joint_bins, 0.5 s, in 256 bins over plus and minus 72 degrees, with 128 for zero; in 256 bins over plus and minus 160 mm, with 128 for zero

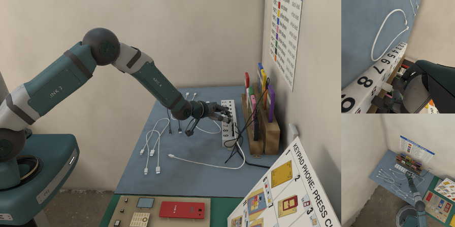R joints -42 55 90 -35 -74, 634 471 71, 90 3 -44, -3 100 0, 4, tips 18 33 106, 18 61 108, 7 43 73. Torso joints 623. Base. Camera 601 -485 606, -19 87 -46, 98 16 -11

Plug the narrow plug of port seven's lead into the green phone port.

125 111 154 126 144 11 128 128 128 128 127 128 128 128 129 128 128 128 128
